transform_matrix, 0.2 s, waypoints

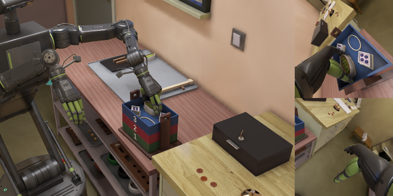R 560 -29 274, 0 0 -100, 100 0 0, 96, tips 15 -12 123, 21 106 124, 4 106 125, -13 107 122, -28 104 102. L 564 358 146, 2 14 -99, -99 11 0, 93, tips 16 8 124, 23 -100 126, 6 -100 126, -11 -43 56, -22 -42 51. Base. Camera 1657 -608 1108, -64 55 -54, 65 76 0
right matrix: 0.000 1.000 -0.002 0.560 1.000 0.000 -0.002 -0.029 -0.002 -0.002 -1.000 0.274; gripper: 0.096; thumb: 0.015 -0.012 0.123; index: 0.021 0.106 0.124; middle: 0.004 0.106 0.125; ring: -0.013 0.107 0.122; little: -0.028 0.104 0.102
left matrix: -0.112 -0.994 0.021 0.564 -0.983 0.114 0.143 0.358 -0.144 -0.004 -0.990 0.146; gripper: 0.093; thumb: 0.016 0.008 0.124; index: 0.023 -0.100 0.126; middle: 0.006 -0.100 0.126; ring: -0.011 -0.043 0.056; little: -0.022 -0.042 0.051
base: 0.000 0.000 0.000

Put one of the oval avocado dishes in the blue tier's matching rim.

right matrix: 0.000 1.000 -0.003 0.559 1.000 0.000 -0.002 -0.029 -0.002 -0.003 -1.000 0.274
left matrix: -0.112 -0.993 0.027 0.564 -0.982 0.115 0.149 0.358 -0.151 -0.010 -0.989 0.171; gripper: 0.094; thumb: 0.016 0.010 0.124; index: 0.023 -0.101 0.126; ring: -0.010 -0.043 0.056; little: -0.021 -0.041 0.052
